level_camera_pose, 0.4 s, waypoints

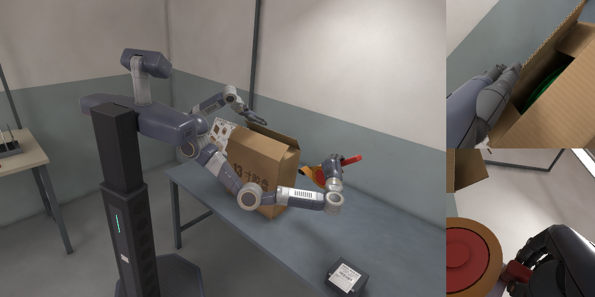R 498 597 1008, 69 17 70, -43 -69 59, 16, tips 15 30 124, 21 61 125, 4 61 125, -13 60 122, -28 59 108. L 151 583 1317, 2 100 1, -88 2 -48, 30, tips 55 -103 75, 27 -143 96, 4 -153 102, -18 -144 98, -40 -123 86. Base. Camera 996, 1 46 89, 100 -2 0
R624649502569517570457431559016t500500500i500500500m500500500r500500500l500500500 L538646579502600501412502452030t500500500i500500500m500500500r500500500l500500500 B500500500

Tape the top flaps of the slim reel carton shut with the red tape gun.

R624649502569517570458431558001t503530488i500487495m500494498r500496499l499500500 L535655576508600505413509452029t501500500
